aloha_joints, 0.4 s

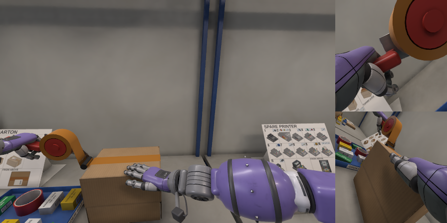R joints 115 23 -105 97 53 -15 38, 527 142 161, 19 40 -90, 37 82 44, 30, tips 55 104 74, 27 143 97, 5 153 102, -17 145 98. L joints 126 86 -103 74 108 -23 -24, 572 601 249, 48 11 -87, -88 0 -48, 0, tips 15 -34 124, 18 -35 94, 5 -38 66, -9 -36 61. Torso joints 434. Base. Head 8 14. Camera 176 14 547, 96 14 -25, 15 -99 0
[2.200, 1.503, -1.797, 1.284, 1.881, -0.401, -0.424, 0.00, 0.015, -0.034, 0.124, 0.018, -0.035, 0.094, 0.005, -0.038, 0.066, -0.009, -0.036, 0.061, 2.004, 0.395, -1.832, 1.685, 0.922, -0.254, 0.655, 0.31, 0.055, 0.104, 0.074, 0.027, 0.143, 0.097, 0.005, 0.153, 0.102, -0.017, 0.145, 0.098, 0.434, 0.000, 0.000, 0.000, 0.147, 0.251]

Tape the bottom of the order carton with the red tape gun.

[2.207, 1.499, -1.811, 1.334, 1.688, -0.400, -0.187, 0.00, 0.018, -0.050, 0.121, 0.016, -0.027, 0.085, 0.005, -0.042, 0.061, -0.009, -0.039, 0.054, 2.039, 0.367, -1.888, 1.666, 0.984, -0.259, 0.645, 0.16, 0.055, 0.104, 0.074, 0.026, 0.135, 0.105, 0.005, 0.147, 0.110, -0.018, 0.137, 0.105, 0.434, 0.000, 0.000, 0.000, 0.147, 0.252]
